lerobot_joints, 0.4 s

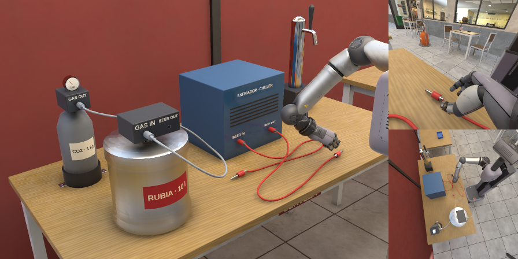R joints 97 22 39 86 105 93 56, 417 -240 65, 17 -62 -77, -98 -21 -4, 16, tips 12 20 104, 12 60 105, 6 36 63, -8 34 56. Torso joints 762. Base. Camera -375 964 749, 72 -56 -41, -62 -78 -4
{"j1.pos": 97.2, "j2.pos": 22.3, "j3.pos": 38.9, "j4.pos": 85.6, "j5.pos": 104.5, "j6.pos": 93.4, "j7.pos": 56.2, "grip.pos": 19, "thumb_x.pos": 12.4, "thumb_y.pos": 19.6, "thumb_z.pos": 104.2, "index_x.pos": 12.5, "index_y.pos": 59.5, "index_z.pos": 105.0, "middle_x.pos": 5.6, "middle_y.pos": 36.3, "middle_z.pos": 62.6, "ring_x.pos": -8.4, "ring_y.pos": 33.8, "ring_z.pos": 55.8, "t1.pos": 761.7, "forward.pos": 0.0, "left.pos": 0.0, "turn_left.pos": 0.0}

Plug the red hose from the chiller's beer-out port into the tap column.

{"j1.pos": 95.0, "j2.pos": 22.4, "j3.pos": 39.1, "j4.pos": 82.2, "j5.pos": 108.2, "j6.pos": 95.2, "j7.pos": 57.6, "grip.pos": 20, "thumb_x.pos": 12.3, "thumb_y.pos": 19.7, "thumb_z.pos": 104.1, "index_x.pos": 12.5, "index_y.pos": 59.5, "index_z.pos": 104.9, "middle_x.pos": 5.6, "middle_y.pos": 36.4, "middle_z.pos": 62.8, "ring_x.pos": -8.4, "ring_y.pos": 33.8, "ring_z.pos": 55.9, "t1.pos": 761.7, "forward.pos": 0.2, "left.pos": 0.0, "turn_left.pos": 0.0}
